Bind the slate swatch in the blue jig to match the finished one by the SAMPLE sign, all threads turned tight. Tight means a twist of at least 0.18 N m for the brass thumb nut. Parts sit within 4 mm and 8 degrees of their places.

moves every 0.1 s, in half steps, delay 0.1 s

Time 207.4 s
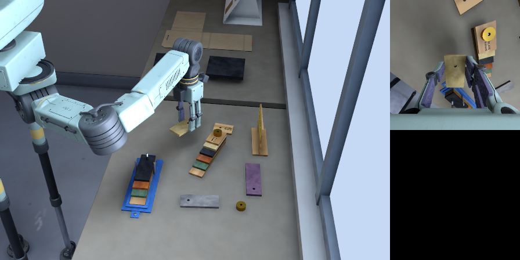C538 R499717540501600500574499433045e450671465

R414502412501446502500e396498425
R414502414499448504500e394504431
R420506418499450502500e392498445
R428512426499456502500e396502454
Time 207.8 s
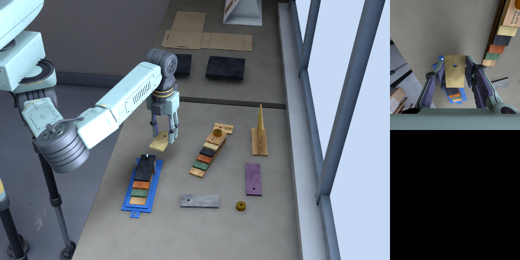C538 R480717520501600500595499468045e429671450

R447512444499466502500e421506468
R463512462501476502500
R480510481501486502500
R494506491
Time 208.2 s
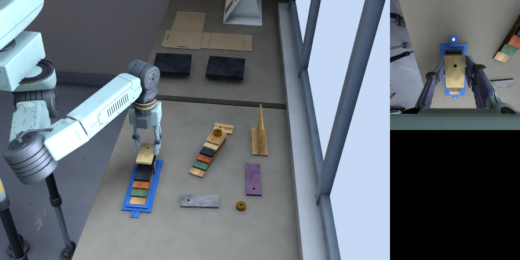C538 R469720510500600500599500490045e412673442

R499504498
hold
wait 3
R500502500
R500504500
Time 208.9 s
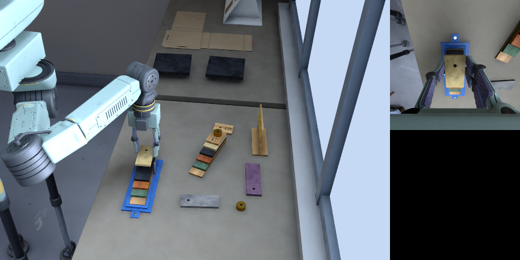C538 R469721510500600500600500491045e411674442

R500508500
R500510500
R500512500
R500512500
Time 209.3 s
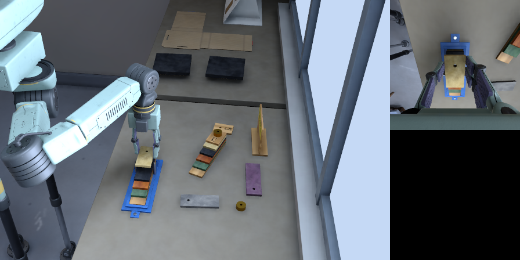C538 R469722510500600500600500491045e411675442

R500512500
R500512500
R500512500
R500512500
